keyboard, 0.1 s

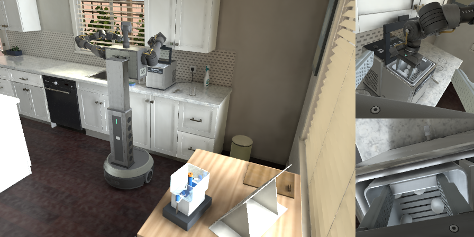R -268 675 2946, -9 99 5, 40 -1 92, 59. L -534 401 2897, 97 21 15, 16 0 -99, 110. Base. Camera 1016, 2 42 91, 100 -4 0

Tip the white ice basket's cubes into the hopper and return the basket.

R> r16 x14
